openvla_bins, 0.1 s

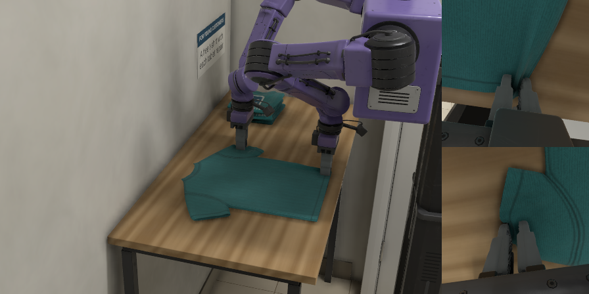R 64 -8 1873, -1 90 45, -30 42 -86, 12. L 303 65 1732, -1 90 44, 30 -42 86, 12. Base. Camera 842, 1 -90 -45

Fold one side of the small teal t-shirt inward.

128 128 127 128 128 128 24 128 128 127 128 128 128 25 128 128 128
